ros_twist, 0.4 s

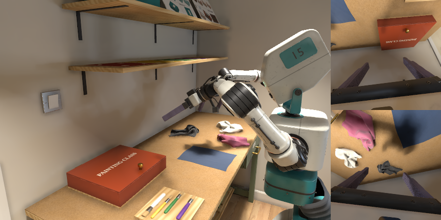R 530 -272 239, 43 -30 -85, 57 82 0, 128. L 549 176 305, 81 8 -57, -10 99 0, 128. Base. Camera 30 1109 596, 49 -83 -25, -86 -51 -1

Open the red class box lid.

right_twist: {linear: {x: 0.000, y: 0.000, z: 0.000}, angular: {x: 0.00, y: 0.00, z: 0.00}}
right_gripper: {position: 0.128}
left_twist: {linear: {x: 0.003, y: 0.039, z: -0.036}, angular: {x: 0.01, y: 0.02, z: -0.02}}
left_gripper: {position: 0.112}
cmd_vel: {linear: {x: 0.000, y: 0.000}, angular: {z: 0.000}}
